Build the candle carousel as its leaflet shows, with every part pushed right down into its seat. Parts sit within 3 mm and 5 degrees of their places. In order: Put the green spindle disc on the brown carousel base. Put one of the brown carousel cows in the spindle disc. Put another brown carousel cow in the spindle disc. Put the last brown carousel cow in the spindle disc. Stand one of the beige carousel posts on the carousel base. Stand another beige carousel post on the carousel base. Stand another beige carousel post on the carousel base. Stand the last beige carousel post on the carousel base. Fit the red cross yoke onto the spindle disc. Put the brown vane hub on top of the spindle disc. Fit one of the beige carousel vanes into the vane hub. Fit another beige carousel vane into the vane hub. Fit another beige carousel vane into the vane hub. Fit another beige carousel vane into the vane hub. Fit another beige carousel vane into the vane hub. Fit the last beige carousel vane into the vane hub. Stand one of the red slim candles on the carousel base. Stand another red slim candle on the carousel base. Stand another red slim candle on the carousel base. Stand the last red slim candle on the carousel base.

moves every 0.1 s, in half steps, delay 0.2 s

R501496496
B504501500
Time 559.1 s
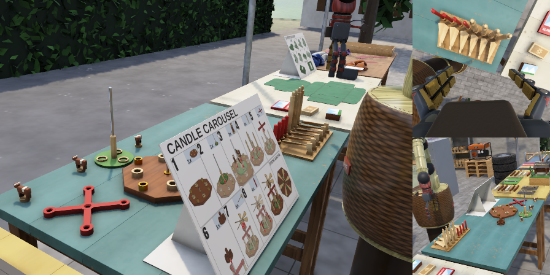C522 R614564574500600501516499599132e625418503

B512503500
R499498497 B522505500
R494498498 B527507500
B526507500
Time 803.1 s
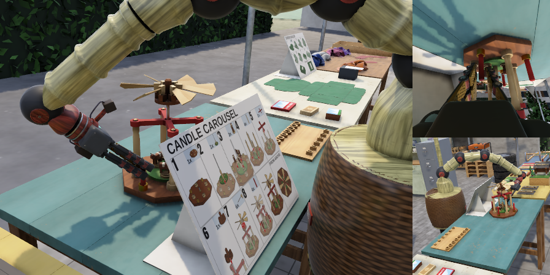C522 R460605453565567536451500587024e503499426

hold
R489482494500500500536
R476468484
R465462461
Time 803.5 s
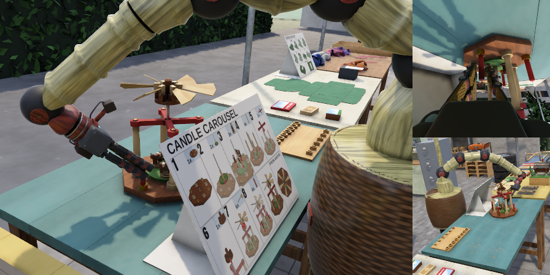C522 R460605453565567536451500587024e503499426

R465466442
R470476425
R477482418
R485490425
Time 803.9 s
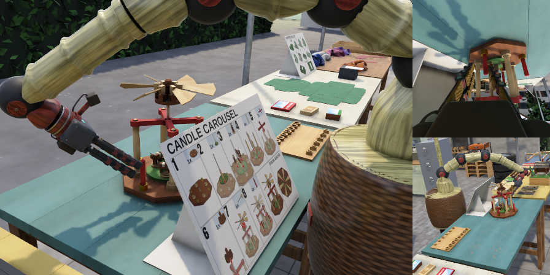C522 R453599444565567536451500587040e501501422

R490492440
R498496468
hold
hold
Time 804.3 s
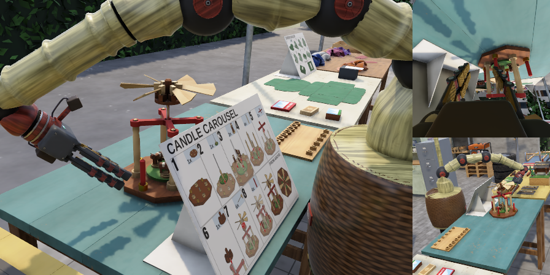C522 R449597429565567536451500587060e500505414

hold
hold
hold
hold
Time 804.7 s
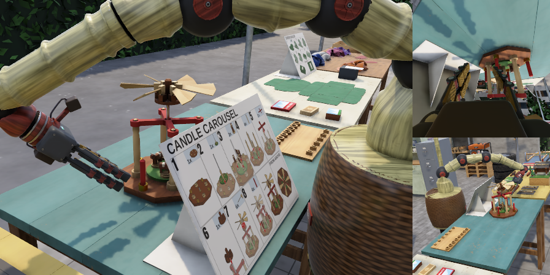C522 R449597429565567536451500587060e500506413

hold
hold
hold
hold
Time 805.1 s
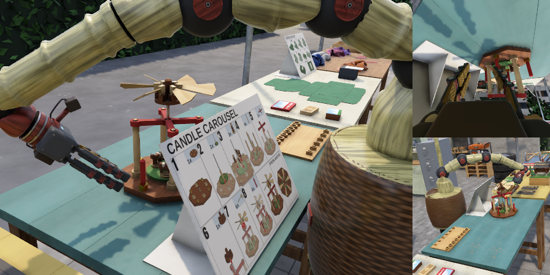C522 R449597429565567536451500587060e500506413

hold
hold
hold
hold
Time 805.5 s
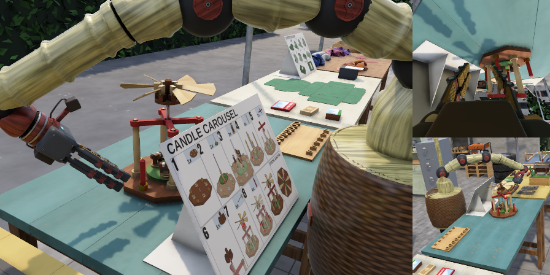C522 R449597429565567536451500587060e500506413

done
